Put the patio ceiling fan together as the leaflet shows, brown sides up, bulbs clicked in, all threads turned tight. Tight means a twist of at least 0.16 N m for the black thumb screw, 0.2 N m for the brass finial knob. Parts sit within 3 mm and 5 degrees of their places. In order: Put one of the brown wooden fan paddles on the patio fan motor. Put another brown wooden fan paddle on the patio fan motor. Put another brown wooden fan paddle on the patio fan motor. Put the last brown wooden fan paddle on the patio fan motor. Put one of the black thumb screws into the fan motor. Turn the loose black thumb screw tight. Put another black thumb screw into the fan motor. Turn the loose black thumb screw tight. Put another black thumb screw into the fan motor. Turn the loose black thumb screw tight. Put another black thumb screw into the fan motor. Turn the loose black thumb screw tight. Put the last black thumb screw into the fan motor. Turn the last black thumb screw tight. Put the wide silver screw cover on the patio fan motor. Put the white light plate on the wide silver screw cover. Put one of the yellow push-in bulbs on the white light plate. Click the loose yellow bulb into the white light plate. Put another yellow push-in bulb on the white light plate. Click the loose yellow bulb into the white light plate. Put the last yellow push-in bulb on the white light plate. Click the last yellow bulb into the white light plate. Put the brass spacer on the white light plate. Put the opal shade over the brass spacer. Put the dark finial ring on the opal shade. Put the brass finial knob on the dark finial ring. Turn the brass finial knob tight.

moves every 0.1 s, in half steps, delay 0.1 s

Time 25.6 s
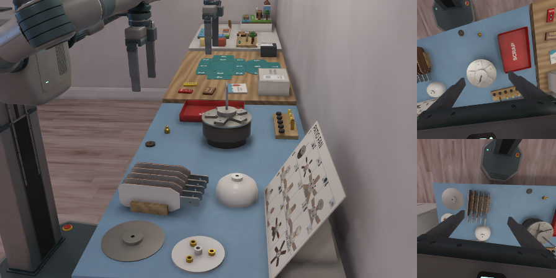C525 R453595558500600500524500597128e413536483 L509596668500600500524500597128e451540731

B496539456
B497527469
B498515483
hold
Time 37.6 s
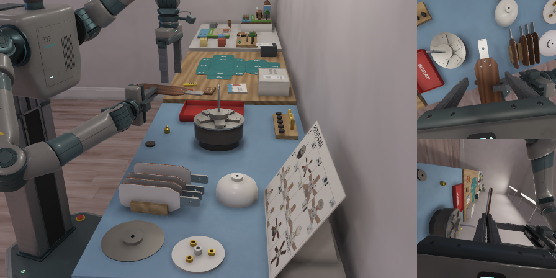C525 R455617608532500595500400500005e371627488 L471605606500600500468500405109e466511687

R500498504
hold
hold
hold
Le506510499
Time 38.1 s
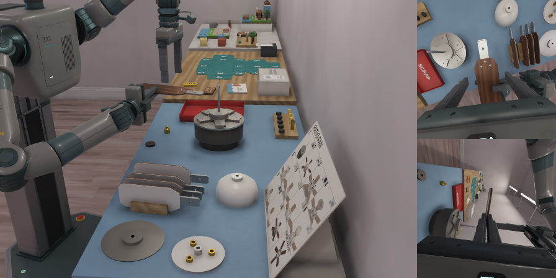C525 R456617608532500595500400500005e371627488 L471605607500600500468500405109e466511687

L496500502e520534506
Le535558512
Le544576514
Le546582514
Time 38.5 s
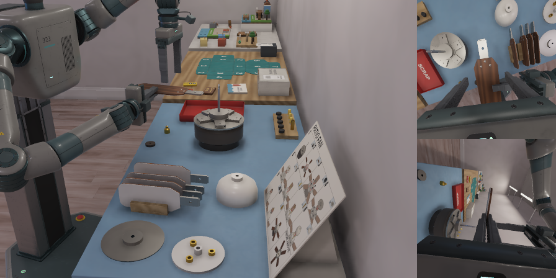C525 R456617608532500595500400500005e371627488 L471605607500600500468500405109e468515689

L499498503e544586510
Le541588507
Le538590502
Le535590499
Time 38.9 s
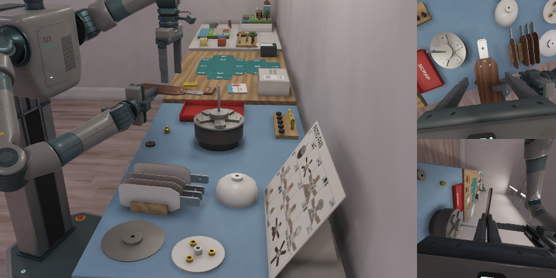C525 R456617608532500595500400500005e371627488 L471605607500600500468500405109e475528691

Le530582493
hold
hold
hold
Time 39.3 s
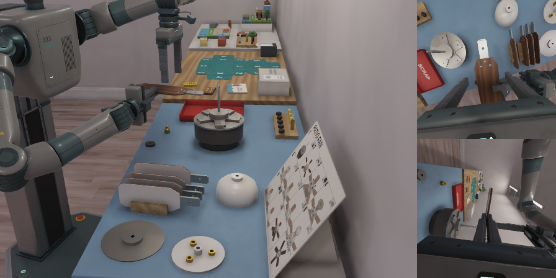C525 R456617608532500595500400500005e371627488 L471605607500600500468500405109e480540691

hold
hold
hold
L500520500
L502542499
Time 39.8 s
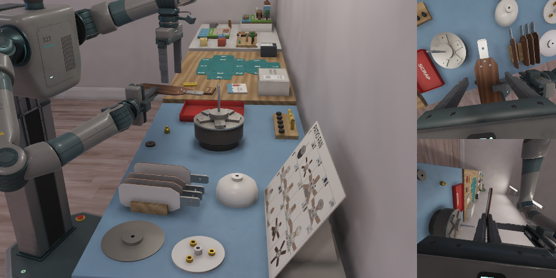C525 R456617608532500595500400500005e371627488 L471605607500600500468500405109e480541691

L502560499
L500566500
L500560500499500498500
L498548501
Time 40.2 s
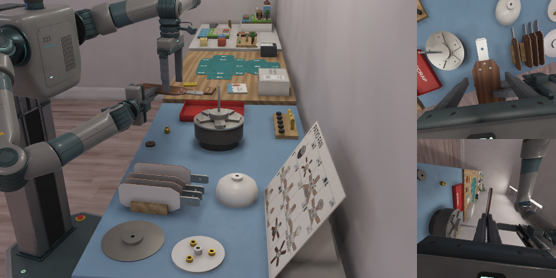C525 R456617608532500595500400500005e371627488 L471615606500600501468500405109e482546690

L498530501
hold
hold
hold
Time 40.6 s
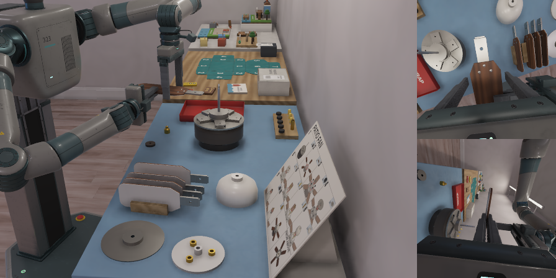C525 R456617608532500595500400500005e371627488 L471620606500600500468500405109e483550690

L497498504500500500460
L497498504500500500460
L498498501500500500460
L498498501500500500490
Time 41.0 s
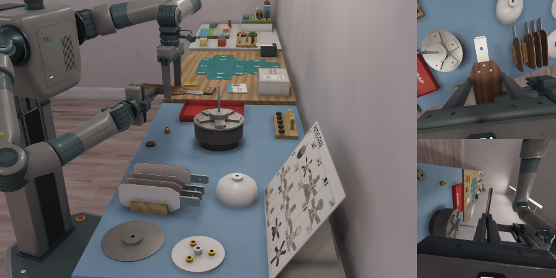C525 R456617608532500595500400500005e371627488 L471620606500600500468500405084e483550690

L498498501500500500490
L498498501500500500490
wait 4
R497498504499500498523
hold
hold
R498498501500500500500
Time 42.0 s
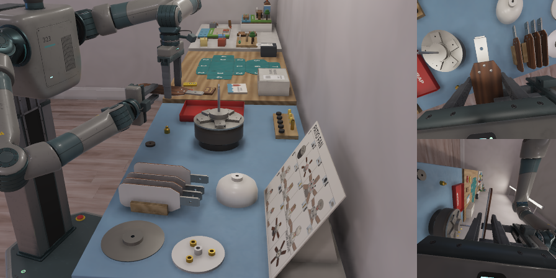C525 R456617608532500595500400500028e371627488 L471620606500600500468501405084e483550690

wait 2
R494498487
R485498463e461518496
R476500434498500501500e437526492
R467504412496500502500e422520488
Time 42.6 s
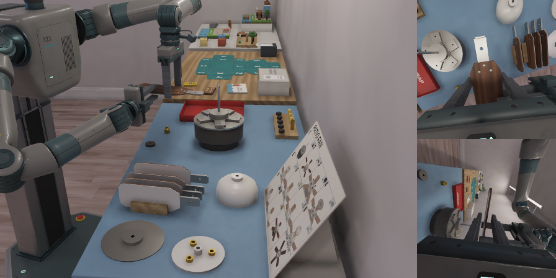C525 R455617605532500595500400500028e369628487 L472620606500600500468500405084e483550690

R469520397481498507500e433476465
R478546389456496514500
R488570386432494521500 L509496514500506500500
R498584388418492528500 L524492533498518501500
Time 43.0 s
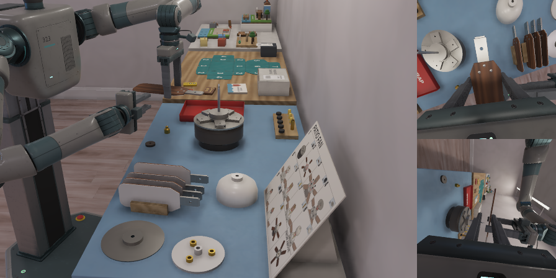C525 R450622588531515594504401514028e358625482 L471620606501600500468501405084e483550690

R504590392412492528497 L549486561498536501500
R509592396407494528500 L571480590501552502500
R511590397405494527500 L590478612501566502500
R511588397402494526500 L599478621501572502500
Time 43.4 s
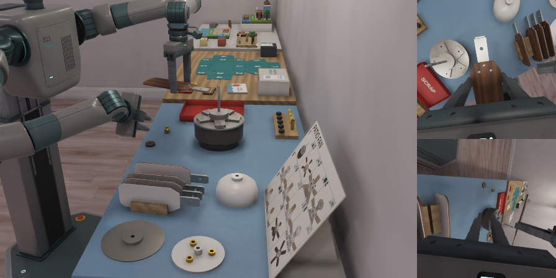C525 R451637571521561577516421559025e364605475 L480618616500600500448500414084e482551699

R512584395402494526500e608428522 L602482627500576500500
R513580397403494524500e616436536 L604488628502578499500
R513572401408494521500 L604494628502578499500
R510562413416494519500 L604498628502578499500
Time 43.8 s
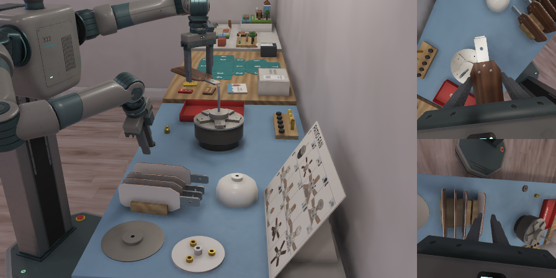C525 R454651554508594534522465591025e379593477 L497616636499600500417499444084e479555717

R507544435436496515500 L604506628502578499500e475518569
R503524463460496510500 L603512626504578498500
R499510485482498504500 L601522625504578498500
L601530620504576498500
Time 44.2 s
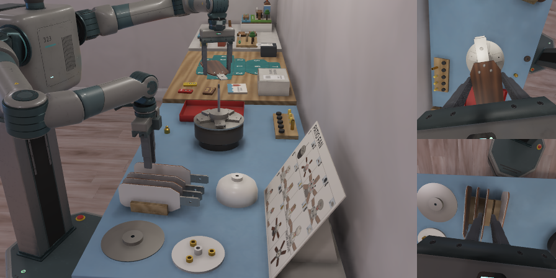C525 R455658543500600502521498598025e393588484 L514617657499600501401499484084e474558730

L597546618504574498500
L596560614504572498500
L590580606501566497500
L581598597501560497500
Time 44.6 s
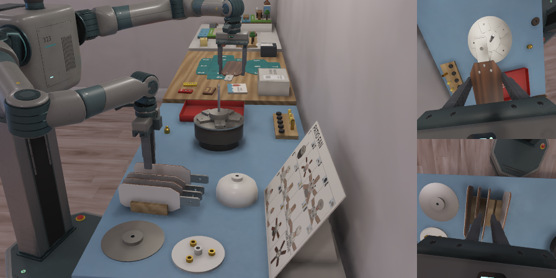C525 R455658543500600500521500598025e394588484 L530625677500600502403499526084e471563736

L567616581501550497500e501546502
L551632562503540496500
R497498499 L536630543503528496500
L520614524501518497500
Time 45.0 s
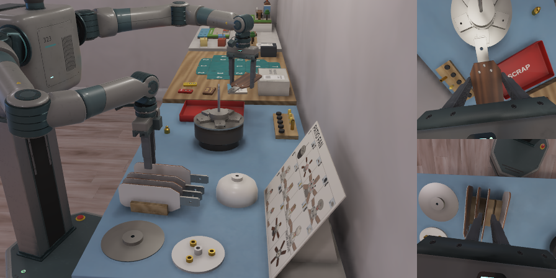C525 R455659543500600500521500598025e394588484 L541644690501600502414500551084e471571738

L510582511
L502546504
hold
hold
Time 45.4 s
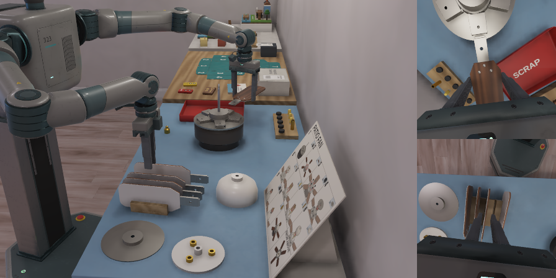C525 R455658543500600500521500598025e394588484 L543658693501600502417500556084e471577737

hold
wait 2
L498496496502500499500
R496498497 L497494495
hold
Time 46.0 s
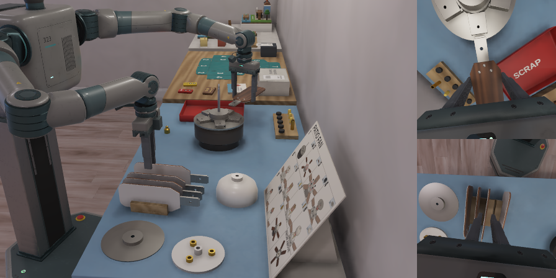C525 R455658543500600500521500598025e394588484 L543658692502600502417500556084e471578737

hold
L496496497
hold
hold
R499520498 L497516499
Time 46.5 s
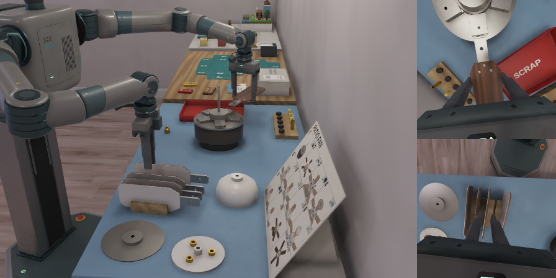C525 R455658543500600500521500598025e393588484 L543658692502600503417500556084e471577737

R500542496499500498500 L497532499
R498562496 L496542500
R500568496 L496536497
R497562499 L492524493
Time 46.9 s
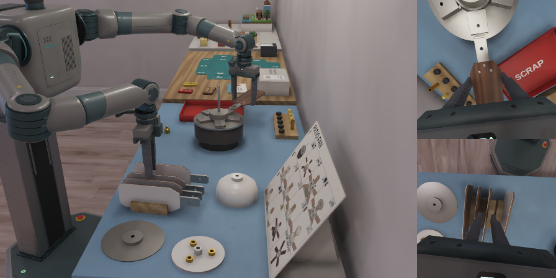C525 R455665543500600500520500598025e393591485 L543663692502600503417500556084e472579736

R497548499 L487510486
R497530499 L483504482
L482502480
L486502484
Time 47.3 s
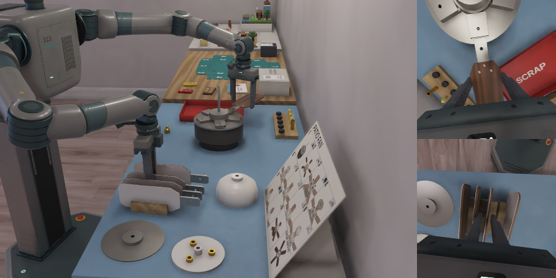C525 R455673542500600500521500598025e393596485 L541665689501600502417500556084e472581736

hold
hold
hold
hold
R497500499500500500475 L489500485502502499500
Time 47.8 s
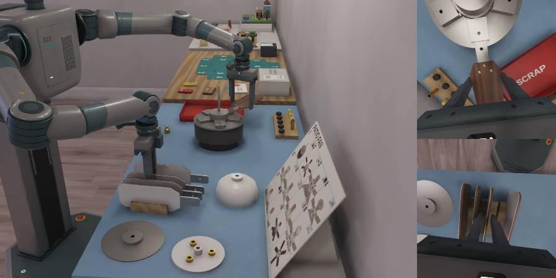C525 R455673542500600500521500598025e393596485 L540665688501600502417500556084e472581736

L478500473500502500500
L473500466498500501500
R497498499 L472500464
L472498464496502502500
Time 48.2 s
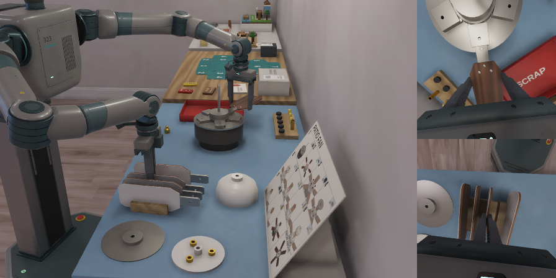C525 R455673543500600500521500598005e393596485 L538665685501600502417500556084e472581736

L475500465
L481500474
hold
hold
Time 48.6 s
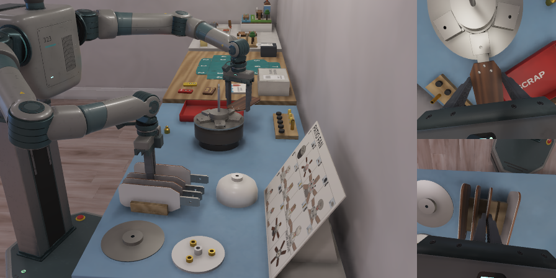C525 R455673543500600500520500598005e393596485 L536665682501600502417500556084e472581736

hold
L492500493
L496500497495500503510
L496500497495500503508
L498500501
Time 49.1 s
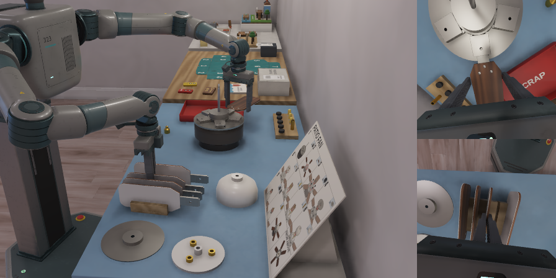C525 R455673543500600500521500598005e393596485 L536665681501600501417500556093e472581736

hold
hold
hold
hold
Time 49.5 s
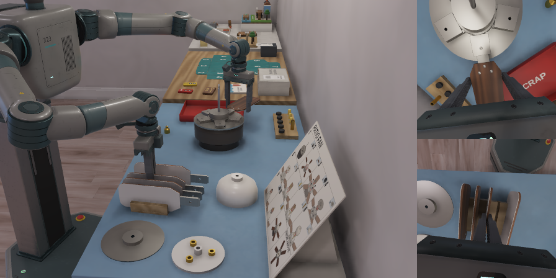C525 R455673543500600500521500598005e392596485 L536666681500600500417500556092e472581736

L497496499500500500460
L497496499500500500460
L497496499500500500460
L497496499500500500490
L497496499500500500490
L497496499500500500490
L496496497
L492498493
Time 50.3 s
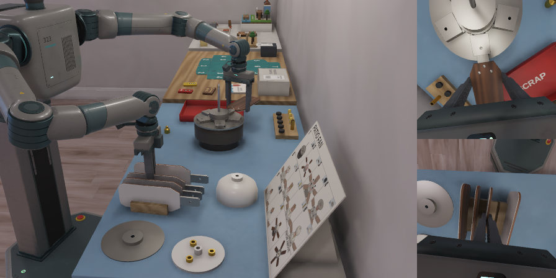C525 R455673543500600500521500598005e393596485 L536666681500600500417500556084e472581736

L491496491
hold
hold
hold
R497472499
